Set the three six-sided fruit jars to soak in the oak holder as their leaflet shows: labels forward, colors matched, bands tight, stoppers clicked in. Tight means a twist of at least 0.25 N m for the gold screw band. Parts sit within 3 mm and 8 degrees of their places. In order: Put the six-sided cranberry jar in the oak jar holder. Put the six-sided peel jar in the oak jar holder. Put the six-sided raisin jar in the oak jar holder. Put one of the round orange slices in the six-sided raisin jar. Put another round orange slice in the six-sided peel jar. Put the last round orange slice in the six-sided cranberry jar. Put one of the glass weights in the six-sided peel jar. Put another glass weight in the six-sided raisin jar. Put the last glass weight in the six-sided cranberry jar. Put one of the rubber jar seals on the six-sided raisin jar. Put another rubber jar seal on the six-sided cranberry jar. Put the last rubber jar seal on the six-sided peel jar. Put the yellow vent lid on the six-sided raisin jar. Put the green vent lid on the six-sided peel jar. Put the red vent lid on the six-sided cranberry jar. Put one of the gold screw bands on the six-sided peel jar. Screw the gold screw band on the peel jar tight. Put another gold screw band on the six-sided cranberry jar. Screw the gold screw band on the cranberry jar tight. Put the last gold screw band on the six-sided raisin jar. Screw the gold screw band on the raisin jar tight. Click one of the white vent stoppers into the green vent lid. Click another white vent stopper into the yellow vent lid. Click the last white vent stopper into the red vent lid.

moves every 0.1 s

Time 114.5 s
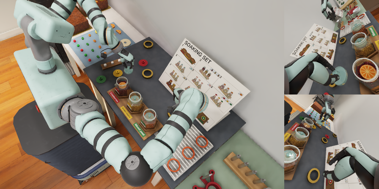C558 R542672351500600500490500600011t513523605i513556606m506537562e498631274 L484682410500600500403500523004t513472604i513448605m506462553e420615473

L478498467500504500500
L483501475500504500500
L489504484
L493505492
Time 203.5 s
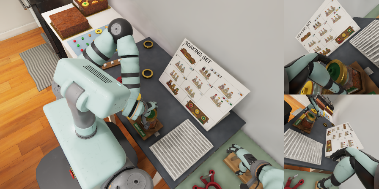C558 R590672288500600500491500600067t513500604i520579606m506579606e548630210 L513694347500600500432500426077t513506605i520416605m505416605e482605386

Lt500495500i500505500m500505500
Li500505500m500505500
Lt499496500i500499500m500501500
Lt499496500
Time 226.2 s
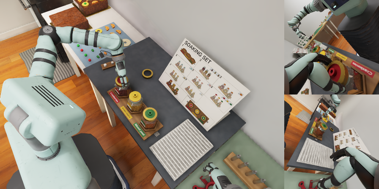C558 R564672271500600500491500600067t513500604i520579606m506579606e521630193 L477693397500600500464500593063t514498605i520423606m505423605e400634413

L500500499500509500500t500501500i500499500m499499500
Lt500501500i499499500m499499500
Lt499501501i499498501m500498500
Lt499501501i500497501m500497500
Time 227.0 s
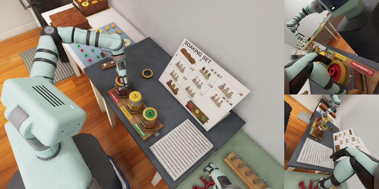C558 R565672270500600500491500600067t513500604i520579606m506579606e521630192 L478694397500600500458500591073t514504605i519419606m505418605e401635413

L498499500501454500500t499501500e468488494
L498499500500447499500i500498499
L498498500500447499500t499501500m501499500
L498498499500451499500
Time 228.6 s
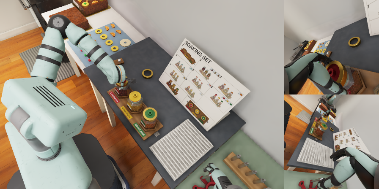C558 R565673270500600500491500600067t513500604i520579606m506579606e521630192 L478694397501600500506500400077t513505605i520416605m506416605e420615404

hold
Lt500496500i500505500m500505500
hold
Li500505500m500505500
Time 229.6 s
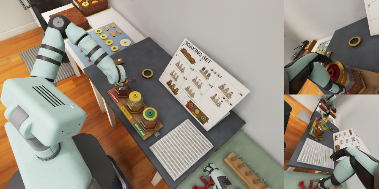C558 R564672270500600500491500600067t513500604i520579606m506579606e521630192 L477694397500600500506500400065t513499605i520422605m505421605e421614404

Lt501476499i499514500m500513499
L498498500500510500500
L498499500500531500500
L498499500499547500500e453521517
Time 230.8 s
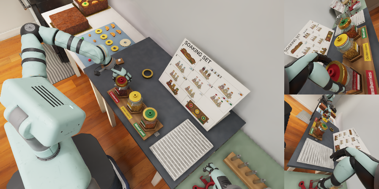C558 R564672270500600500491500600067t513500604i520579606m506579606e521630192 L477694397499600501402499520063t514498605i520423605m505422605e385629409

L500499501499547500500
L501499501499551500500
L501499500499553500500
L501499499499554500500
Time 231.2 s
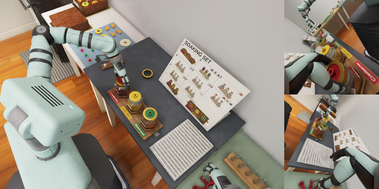C558 R564672270500600500491500600067t513500604i520579606m506579606e521630193 L477694397500600501443500582063t515498605i520423605m505422605e393633413

L501499499499540500500
L501499499500518500500t497478499
hold
hold
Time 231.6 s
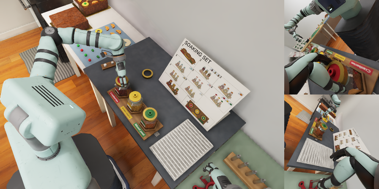C558 R564672270500600500491500600067t513500604i520579606m506579606e521630192 L477694397501600501467500594063t514498605i520423605m505423605e401636414

hold
Lt497479499i499511500m500510499
Lt499490501i500505501m500505500
Lt500501500i500499500m500500501
Lm500499500
Lt500501500i500498500m500498500
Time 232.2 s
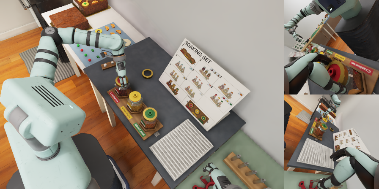C558 R564672270500600500491500600067t513500604i520579606m506579606e521630192 L477694397501600501467500594066t515501605i521422605m506422606e401636414

Lt499501500i500498500m500498499
Lt499502501i500497500m500496500
Lt499502500i500497500
Lt499502500
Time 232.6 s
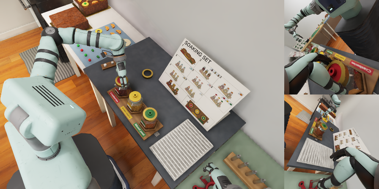C558 R564672270500600500491500600067t513500604i520579606m506579606e521630192 L477694397500600500467500594072t514504605i521419605m506418605e401636414

hold
hold
L499499500500486500500t500499500e492494498
L499499500500464500500
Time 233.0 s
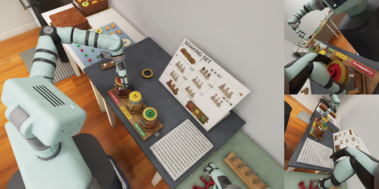C558 R565673271500600500491500600067t513500604i520579606m506579606e521630192 L478694397500600501452499588074t514504605i521418605m506418606e400635413

L498498500500450500500
L497498499500447500500
L498498499500449499500i499498500m500498500
L499498499500452499500
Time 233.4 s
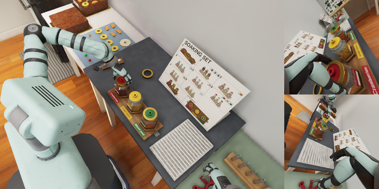C558 R564672270500600500491500600067t513500604i520579606m506579606e521630192 L477694397499600500404499529074t514504605i520416605m506417606e387631410

L499498499500454499500t499501500
L500498499501454499500
L500498499501453499500t499501500e514492501
L500498500501450499500
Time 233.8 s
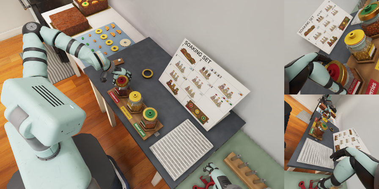C558 R564672270500600500491500600067t513500604i520579606m506579606e521630193 L477694397499600499409499460077t513505605i520416605m506416606e387627410

L500497500501448499500t500501500
L501497500501446499500
L501498499501446500500e557483495
L500498499502446500500
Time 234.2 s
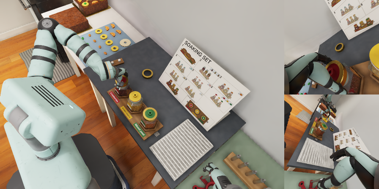C558 R564672270500600500491500600067t513500604i520579606m506579606e521630193 L477694397501600498466498406077t513506605i520416605m506416606e405622410

L500497500502449501500
L499497500502467501500
L499498500502487501500
hold
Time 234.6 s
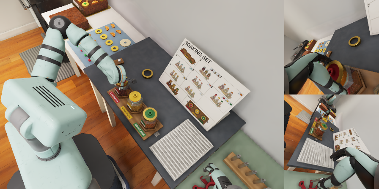C558 R565672270500600500491500600067t513500604i520579606m506579606e521630192 L477694397500600500506500400077t513506605i520416605m506416606e420616405

L498498500500500500500t500499500i500503500m500502500
Lt500496500i500505500m500504500
L499499500i500505500m500504500
Lt500496500i500505500m500504500
Lt499497500i500499500m500499500
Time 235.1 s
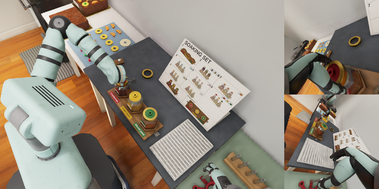C558 R564672270500600500491500600067t513500604i520579606m506579606e521630192 L477694397500600500506500400068t513501605i520420605m505419605e420616405

Lt499497500i500499500m500499500
Lt500497500
Lt500497500
hold
Lt500499500i500503501m500501500
Lt500490500i500507501m500506500
Lt501480500i500512501m500511500
L499499500500503500500t501477499i499513501m500512500
L499499500500521500500t501476498i499513500m500512499
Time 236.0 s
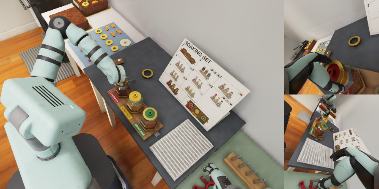C558 R564672270500600500491500600067t513500604i520579606m506579606e521630192 L477694397500600500504500400064t512497605i520421606m505420606e420616405

L499499500500541500500
L498499501500551500500t502477498e448521515
L498499501499553500500
L498499500499554499500
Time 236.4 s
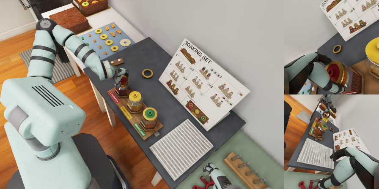C558 R564672270500600500491500600067t513500604i520579606m506579606e521630192 L477694397499600500439499421063t512497605i520422605m505421605e400624410

L499500500499554499500
L499500500500551500500
L499499500499548500500
L500499501499547500500
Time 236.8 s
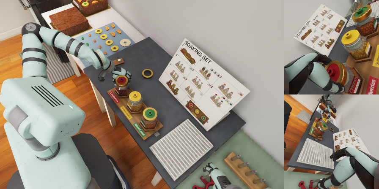C558 R564672270500600500491500600067t513500604i520579606m506579606e521630193 L477694397498600501401499487063t513497605i520422605m505421605e385629410

L500499501499545499500
L500500501499545499500
L501500500499549500500
L501499499499552500500
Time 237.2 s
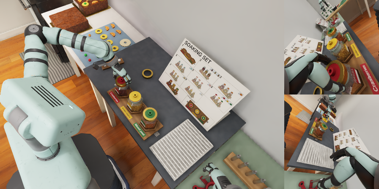C558 R564672270500600500491500600067t513500604i520579606m506579606e521630193 L477694397500600502417499555063t514497605i520422605m505421605e388632411

L501499499499550500500
L501499499499542501500t499475498m500509500
L501499498499530501500t496475498
L500499498499519500500
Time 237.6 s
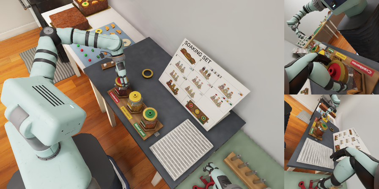C558 R564672271500600500491500600067t513500604i520579606m506579606e521630193 L477694398500600500464500593062t520497605i519422605m504422605e400637414

L500499498500510500500t489475498
Lt487476497m502508499
Lt486476497i501511501
Lt485477497
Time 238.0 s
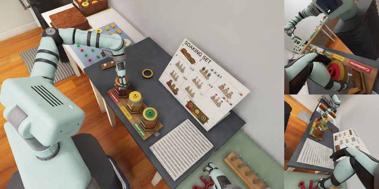C558 R564672271500600500491500600067t513500604i520579606m506579606e521630193 L477694398501600501471500596062t521496605i519422605m505422605e402637414

Lt494485500i501507501m501505500
Lt498496500i500502500m500501500
Lt501500500i499499500m499499500
Lt500501500i499498500m500498500
Lt499501500i499498500m500498500
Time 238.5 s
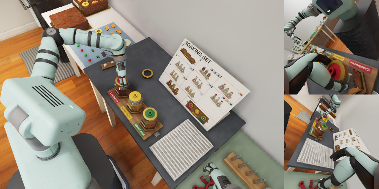C558 R564672270500600500491500600067t513500604i520579606m506579606e521630192 L477695397501600500472500596065t523499605i519421605m504421605e402637414

Lt498501500i499497499m500497500
Lt496505501i500495500m500495500
Lt492506500
Lt491505499i501498500m501497500
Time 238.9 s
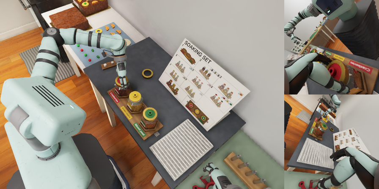C558 R564672270500600500491500600067t513500604i520579606m506579606e521630192 L477695397501600500472500596076t519504605i519415605m504417605e403637414

Lt494501499m501499500
L499498500500494500500t497500500
L498498500500476500500e484494498
L498499499500459500500
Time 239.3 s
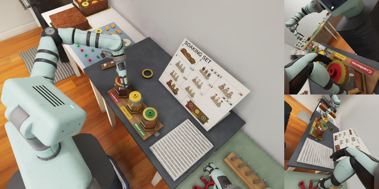C558 R565672270500600500491500600067t513500604i520579606m506579606e521630192 L477695397500600500457500590077t513506605i520416605m505416605e399636414

L498499499500453500500
L498496499500458499500
L499491499500476499500
L500485500
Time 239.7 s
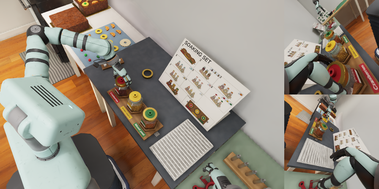C558 R564672270500600500491500600067t513500604i520579606m506579606e521629192 L477693397500600501415499553077t513506605i520416605m505416605e388632411

L502477501499497499500
L503474503500495499500
L506483507500490500500
L510494511500485500500e506495500
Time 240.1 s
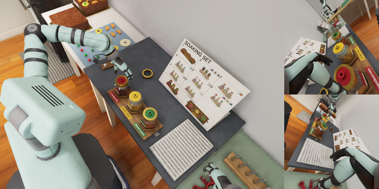C558 R564672270500600500491500600067t513500604i520579606m506579606e521629192 L479685399500600500411500545077t513506605i520416605m505416605e387630411

L512499512500483500500e508495500
L512500512500482500500
L512500512500482500500
L512499512501482499500
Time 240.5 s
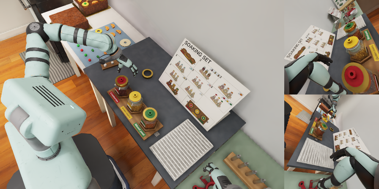C558 R564672270500600500491500600067t513500604i520579606m506579606e521630193 L485685405499600499402500520077t513505605i520416605m505416605e391628411

L511499512501482499500
L511499512501482499500
L512500512500482500500
L512500512500482500500
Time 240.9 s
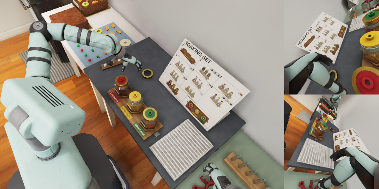C558 R564672270500600500491500600067t513500604i520579606m506579606e521630192 L490685410500600499400500492077t513505605i520416605m505416605e395627411

L512502513501482500500
L512505512501482500500
L512510512501482499500e521498500
L511514512501482499500e523500500
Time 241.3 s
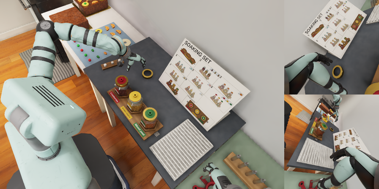C558 R564672270500600500491500600067t513500604i520579606m506579606e521630192 L496689416500600500406500465077t513505605i520416605m505416605e402626411

L511515512500482500500e523502500
L511516512500482500500
L512517513501482500500
L512517513501482500500
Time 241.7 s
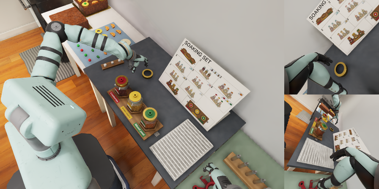C558 R564672270500600500491500600067t513500604i520579606m506579606e521630192 L502696421500600500419500441077t513505605i520416605m505416605e412627411

L511516512501482499500
L511516512501482499500
L511516512500482500500
L511516512500482500500
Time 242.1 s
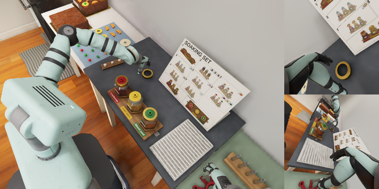C558 R564672270500600500491500600067t513500604i520579606m506579606e521630192 L508703427500600500439500421077t513505605i520416605m505416605e423631410

L511516511501483500500
L510515510501484500500
L508514509500487500500
L505513507500490500500
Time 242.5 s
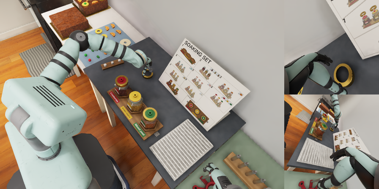C558 R564672270500600500491500600067t513500604i520579606m506579606e521630192 L513711432500600500459500409077t513505605i520416605m505416605e434636407

L503511504500494500500
L500509501501497500500
L499504500
hold
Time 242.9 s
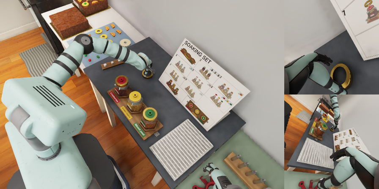C558 R564672270500600500491500600067t513500604i520579606m506579606e521630192 L514715433500600500465500406077t513505605i520416605m505416605e437639406

hold
L499504500
L499509501499500499500e506505498
L499511501e506506498
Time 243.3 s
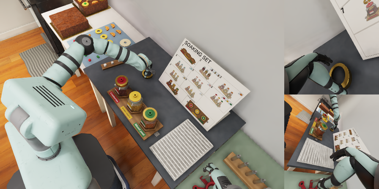C558 R564672270500600500491500600067t513500604i520579606m506579606e521630192 L514717433500600500465500406077t513505605i520416605m505416605e438639406

L499510500500500500500
L499508499
L499505500
L498502500
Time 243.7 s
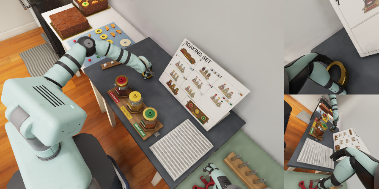C558 R564672270500600500491500600067t513500604i520579606m506579606e521630192 L514721433500600500465500406077t513505605i520416605m505416605e439642405

hold
hold
L499499500t500498500i500504500m500503500
Lt500496500i500506500m500505500
Li500506500
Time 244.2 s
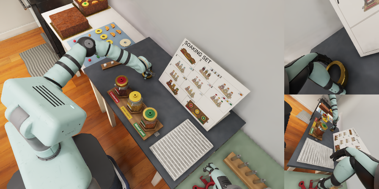C558 R564672270500600500491500600067t513500604i520579606m506579606e521630192 L514722433500600500465500406070t513503605i520421605m505419605e439642405

Lt500497499i500506500m500505500
Lt500497500i500506500m500505500
Lt500501500i500501500m500505500
Lm500505500
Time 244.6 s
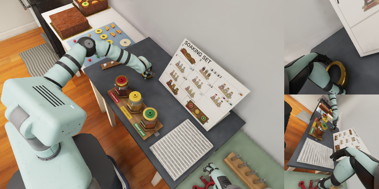C558 R564672270500600500491500600067t513500604i520579606m506579606e521630192 L514722433500600500465500406067t513503604i520424605m505424605e439642405

Lt500492501i500504501m500501500
Lt500481501i500509501m500505500
Lt501473499i499513500m500509499
L498498500t501473499i499513500m500511499
L498493500
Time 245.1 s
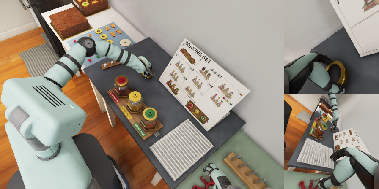C558 R564672270500600500491500600067t513500604i520579606m506579606e521630192 L514722433500600500465500406063t513499605i520424606m505424605e439642405

L499487499t501476499i499514500
L498479496
L496473492t502476499
L493471481
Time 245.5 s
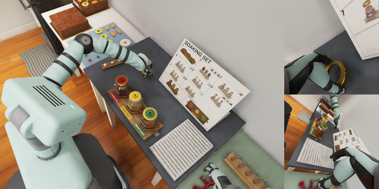C558 R564672270500600500491500600067t513500604i520579606m506579606e521630192 L514714432500600500465500406063t513499605i520424606m505424605e437637406

L489470469500499500500
L487471462500498500500
L487471460
L487471460499499501500
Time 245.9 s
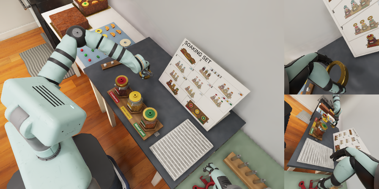C558 R564672270500600500491500600067t513500604i520579606m506579606e521630192 L509701416501600501466501406063t513499605i520424606m505424605e433626405

L486472459499498501500e498472489
L486472459
L486472459500499501500
L486473458500499501500
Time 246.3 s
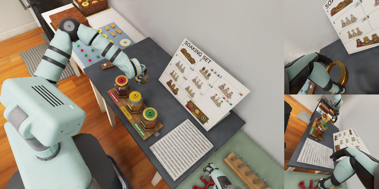C558 R564672270500600500491500600067t513500604i520579606m506579606e521629192 L503689398501600501468501405063t513499605i520424606m505424605e431614400

L486475458499498501500
L487483458499498501500
L487492459
L488500465500499501500
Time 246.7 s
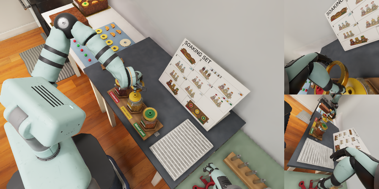C558 R564672270500600500491500600067t513500604i520579606m506579606e521629192 L498682380501600500470501405063t513499605i520424606m505424605e433605392

L490504473
L494507484
L497507493499499500500
L497504497
